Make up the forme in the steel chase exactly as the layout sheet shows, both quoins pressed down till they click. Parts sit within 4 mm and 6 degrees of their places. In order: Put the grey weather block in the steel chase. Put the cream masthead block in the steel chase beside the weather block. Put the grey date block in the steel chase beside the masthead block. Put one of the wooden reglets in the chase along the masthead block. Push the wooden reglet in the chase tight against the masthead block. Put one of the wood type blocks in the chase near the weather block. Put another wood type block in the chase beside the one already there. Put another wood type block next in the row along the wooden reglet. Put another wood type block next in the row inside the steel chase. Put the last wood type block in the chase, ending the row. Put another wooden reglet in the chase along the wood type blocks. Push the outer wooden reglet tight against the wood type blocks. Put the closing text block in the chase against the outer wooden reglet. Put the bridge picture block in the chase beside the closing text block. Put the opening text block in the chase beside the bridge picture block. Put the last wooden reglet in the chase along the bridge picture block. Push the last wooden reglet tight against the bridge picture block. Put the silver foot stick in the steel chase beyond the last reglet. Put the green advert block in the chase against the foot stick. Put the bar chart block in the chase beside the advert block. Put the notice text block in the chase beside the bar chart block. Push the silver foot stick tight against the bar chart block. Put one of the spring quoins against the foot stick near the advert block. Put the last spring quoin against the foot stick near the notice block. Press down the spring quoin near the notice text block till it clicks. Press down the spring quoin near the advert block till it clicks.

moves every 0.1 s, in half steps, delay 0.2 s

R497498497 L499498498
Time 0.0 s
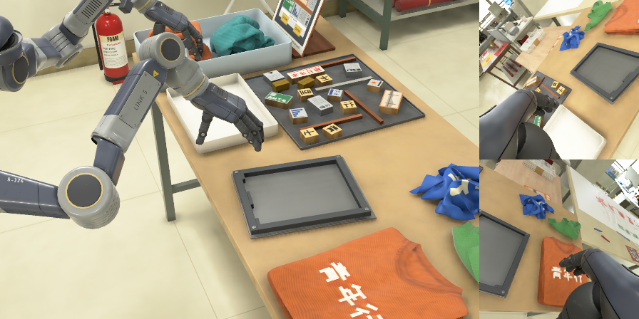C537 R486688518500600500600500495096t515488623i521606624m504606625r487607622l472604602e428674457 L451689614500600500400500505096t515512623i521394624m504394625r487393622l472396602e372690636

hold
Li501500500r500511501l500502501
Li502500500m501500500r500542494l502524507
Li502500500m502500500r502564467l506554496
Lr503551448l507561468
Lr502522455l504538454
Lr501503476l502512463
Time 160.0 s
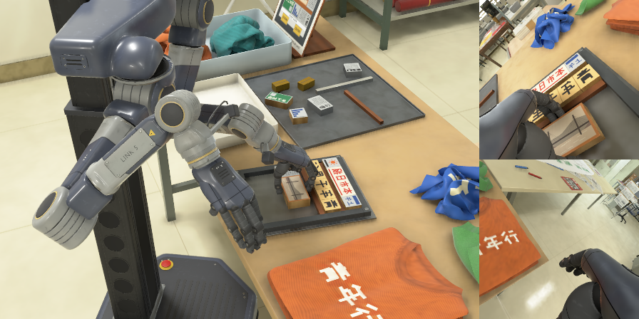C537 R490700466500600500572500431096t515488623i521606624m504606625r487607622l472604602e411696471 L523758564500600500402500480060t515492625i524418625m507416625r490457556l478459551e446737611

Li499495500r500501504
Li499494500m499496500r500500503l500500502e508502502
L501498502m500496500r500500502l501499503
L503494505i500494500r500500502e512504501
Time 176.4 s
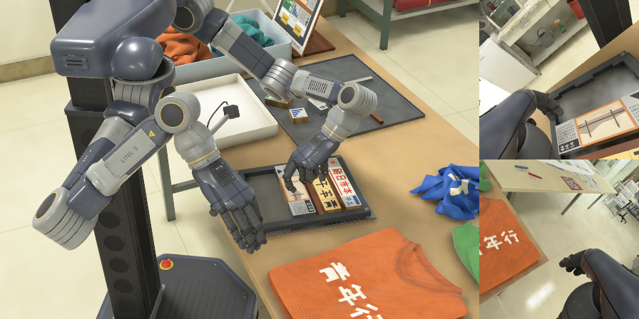C537 R490700466500600500572500431096t515488623i521606624m504606625r487607622l472604602e411697471 L532742555501600500588500547065t515494624i524414625m506414625r490460566l479460559e518714625

L534498580500436500500
L534498580500436500500
L536500581500436500500
L536500581500436500500
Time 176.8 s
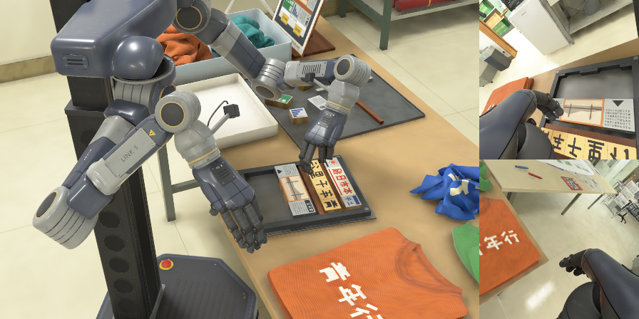C537 R490700466500600500572500431096t515488623i521606624m504606625r487607622l472604602e410697471 L540742573500600500555500584065t516493624i524414625m506414625r490460566l479460560e509725641

L534500580500436500500
L534500580502436500500
L534498580502438500500
L536498581500438500500
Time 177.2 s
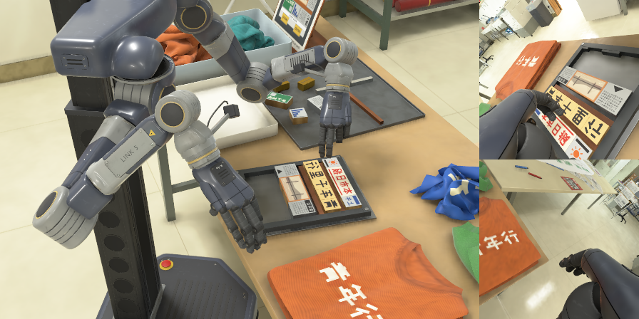C537 R490700466500600500572500431096t515488623i521606624m504606625r487607622l472604602e411697471 L548742591500600500507500600064t516493624i524414625m506414625r490460566l479460560e498731649

L536500581500436500500
L534500580500436500500
L534500580502436500500
L534500580502436500500
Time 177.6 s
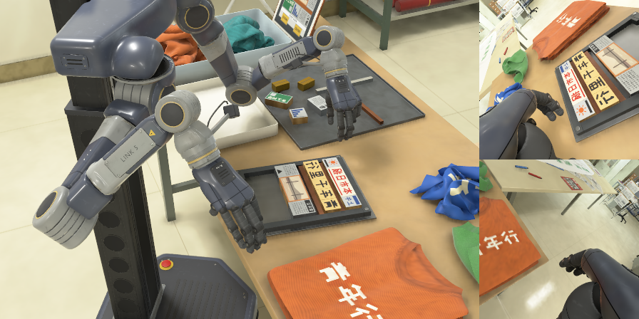C537 R490700466500600500572500431096t515488623i521606624m504606625r487607622l472604602e411697471 L556742609500600499459501591064t516493624i524414625m506414625r490460566l479460560e489735651

L536498581500436498500
L536498581500436498500
L534500580502436500500
L534500580502436500500
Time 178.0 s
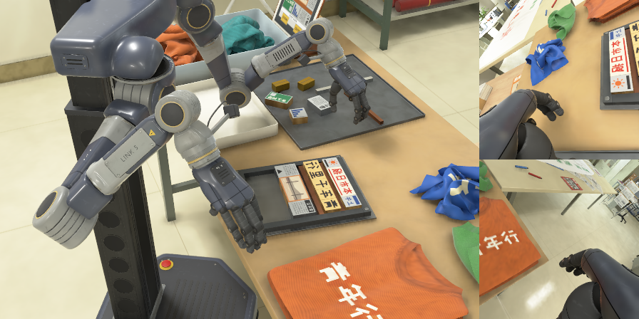C537 R490700466500600500572500431096t515488623i521606624m504606625r487607622l472604602e411697471 L565742626500600499420500560064t516493624i524414625m506414625r490460566l479460560e485737651

L536498581500436498500
L536498581500436498500
L534500580502436500500
L535500578502436500500
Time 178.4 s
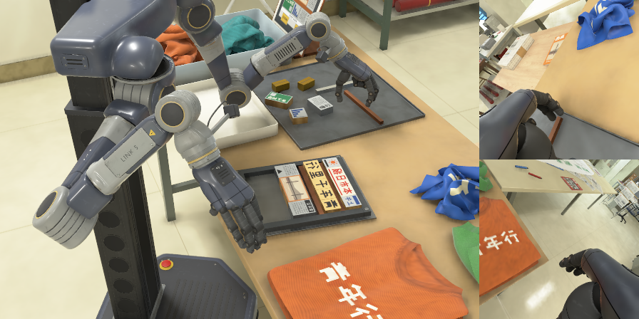C537 R490700466500600500572500431096t515488623i521606624m504606625r487607622l472604602e411697471 L573742644500600499401500514064t516493624i524414625m506414625r490460566l479460560e486736651

L535504576502438500500
L531520567502446499500
L522534553500458498500
L510538527500478500500
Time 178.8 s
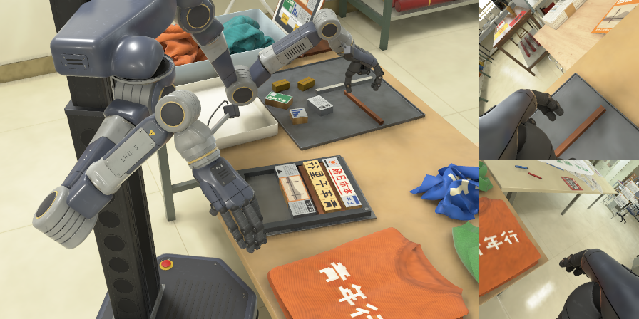C537 R490700466500600500572500431096t515488623i521606624m504606625r487607622l472604602e411697471 L581744661500600500405500468064t516493624i524414625m506414625r490460566l479460560e490734652

L502532507
L498518500
hold
hold
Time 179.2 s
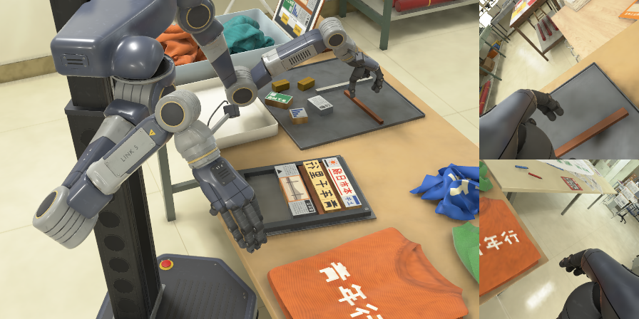C537 R490700466500600500572500431096t515488623i521606624m504606625r487607622l472604602e411697471 L582751665500600500409500459064t516493624i524414625m506414625r490460566l479460560e489735651

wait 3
L499500498
hold
hold
L500508502t499497500i500502500m500502500
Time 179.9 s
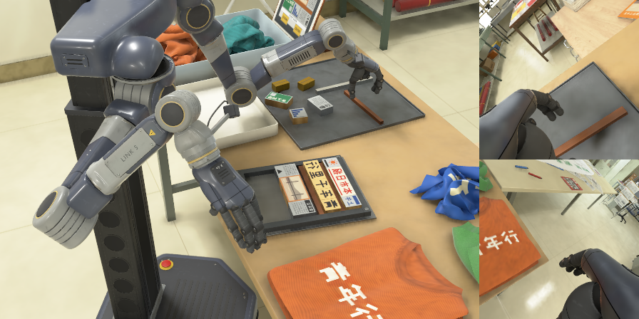C537 R490700466500600500572500431096t515488623i521606624m504606625r487607622l472604602e411697471 L582751664500600500409500459064t516493624i524414625m506414625r490460566l479460560e489735651

L500516502500498500500t499488500i500511500m500510500
L498518501t500487500i500512500m500512500
L498516501t500488500i500512500m500512500
L498516501t500490500i500510500m500511500
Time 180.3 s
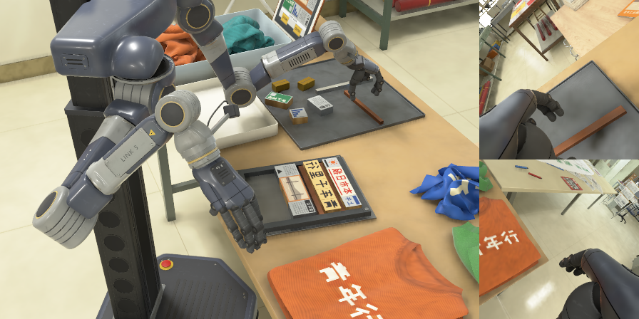C537 R490700466500600500572500431096t515488623i521606624m504606625r487607622l472604602e411697471 L582753664500600500409500458052t515487624i524420625m506419625r490460566l479460560e488736650

L500514502t500492500i500505500m500505500
L500514502t500498500i500504500m500505500
L498514501t500498500m500502500
L498512501i499503500m500503500
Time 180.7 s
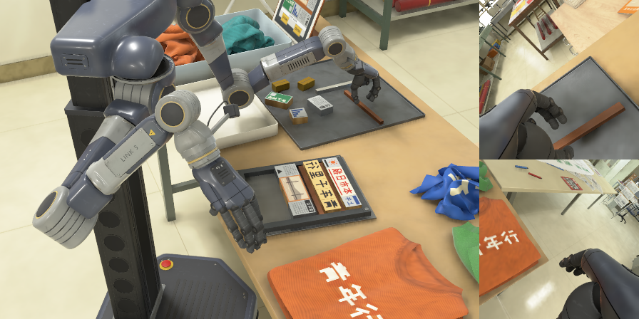C537 R490700466500600500572500431096t515488623i521606624m504606625r487607622l472604602e411697471 L582757664500600500409500458029t515475624i524431625m506431625r490460566l479460560e487736650

L498510501i500501500m500501500
L498508501t500497499i500502499m500502499
L500508500t500499500i500499500m500499500
L500508500i500499500
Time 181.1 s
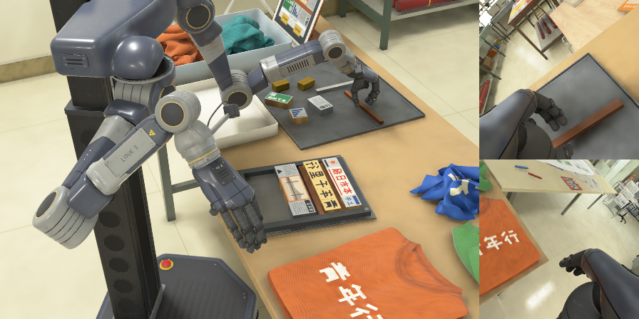C537 R490700466500600500572500431096t515488623i521606624m504606625r487607622l472604602e411697471 L582759664500600500409500458025t515474624i524434625m506434625r490460566l479460560e486737649

L498508500
L498506501
L498504501
hold
